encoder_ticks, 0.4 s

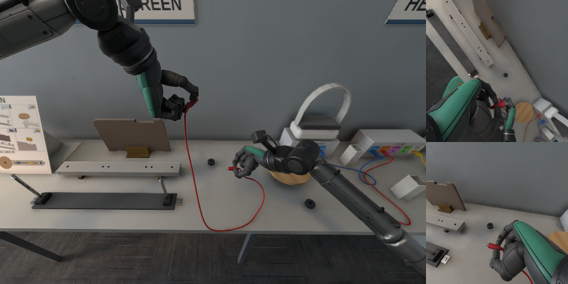R joints 25 42 -30 123 45 -66 62, 461 -66 113, -8 60 -80, 99 -1 -11, 1, tips 18 34 106, 19 57 108, 7 44 66, -10 42 59, -21 40 53. L joints 106 49 -76 114 97 -82 159, 469 42 342, 21 -83 -51, -18 -55 82, 0, tips 18 -35 106, 19 -56 108, 7 -44 68, -10 -42 60, -21 -40 54. Torso joints 260. Base. Head 0 35. Camera 135 0 521, 75 0 -66, 0 -100 0
2335,2523,1705,3450,2562,1298,2752,1,18,34,106,19,57,108,7,44,66,-10,42,59,-21,40,53,3251,2607,1185,3343,3156,1114,3854,0,18,-35,106,19,-56,108,7,-44,68,-10,-42,60,-21,-40,54,260,0,0,2048,2049,2447

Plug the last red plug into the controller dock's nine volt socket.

2400,2541,1813,3476,2677,1141,2900,0,18,38,104,19,53,106,7,45,64,-10,43,57,-21,41,52,3269,2601,1208,3314,3170,1098,3834,1,18,-38,105,19,-52,106,7,-44,67,-10,-42,60,-21,-40,54,260,0,0,2048,2049,2447
